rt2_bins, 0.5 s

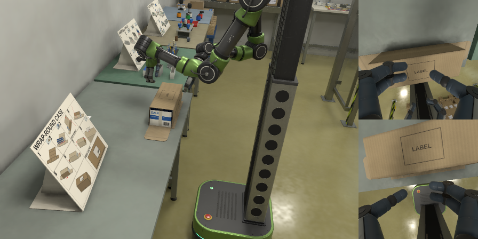R 357 18 158, 31 7 -95, -5 -99 -9, 40, tips 0 -29 130, 12 28 131, -12 28 131. L 527 17 195, -9 -12 -99, -19 -97 14, 40, tips 0 29 129, 12 -28 131, -12 -28 131. Base. Camera 163 1673 908, 11 -87 -49, -98 -16 6

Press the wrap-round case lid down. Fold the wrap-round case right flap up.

0 162 62 123 138 122 144 175 128 128 128 128 128 128 128 128 128 60 173 102 113 71 158 174 128 128 128 128 128 128 128 128 128 128 128 128
